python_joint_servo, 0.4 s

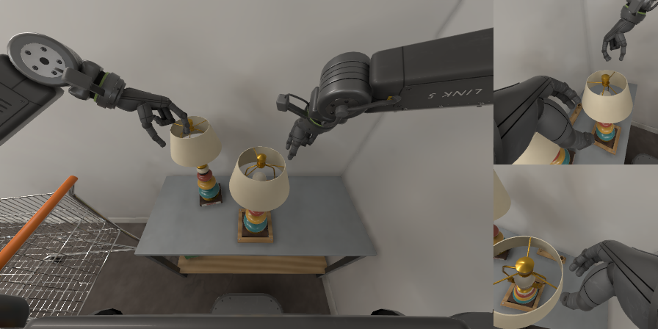R joints 140 41 -126 125 -85 62 -84, 444 -113 515, -16 22 -96, 95 -23 -22, 34, tips 12 16 104, 20 63 106, 5 63 105, -8 34 55, -18 33 50. L joints 87 66 -63 113 118 -71 17, 430 166 575, -32 -36 -88, -75 67 -1, 47, tips 12 -9 105, 20 -69 105, 5 -69 105, -8 -34 55, -18 -32 50. Torso joints 879. Base. Head 0 48. Camera 133 1 807, 67 0 -74, 0 -100 0
right.servo_j([2.448, 0.708, -2.194, 2.180, -1.482, 1.085, -1.467])
right.gripper.move(0.034)
right.move_thumb(0.012, 0.016, 0.104)
right.move_index(0.020, 0.063, 0.106)
right.move_middle(0.005, 0.063, 0.105)
right.move_ring(-0.008, 0.034, 0.055)
right.move_little(-0.018, 0.033, 0.050)
left.servo_j([1.526, 1.154, -1.097, 1.966, 2.065, -1.245, 0.295])
left.gripper.move(0.047)
left.move_thumb(0.012, -0.009, 0.105)
left.move_index(0.020, -0.069, 0.105)
left.move_middle(0.005, -0.069, 0.105)
left.move_ring(-0.008, -0.034, 0.055)
left.move_little(-0.018, -0.032, 0.050)
torso.move(0.879)
base.move(0.000, 0.000, 0.000)
head.move(0.001, 0.836)

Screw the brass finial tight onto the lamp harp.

right.servo_j([2.450, 1.271, -2.137, 2.206, -1.240, 1.124, -1.921])
right.move_thumb(0.012, 0.016, 0.105)
left.servo_j([1.527, 1.155, -1.096, 1.965, 2.068, -1.248, 0.294])
left.move_index(0.020, -0.068, 0.105)
left.move_middle(0.005, -0.068, 0.105)
torso.move(0.878)
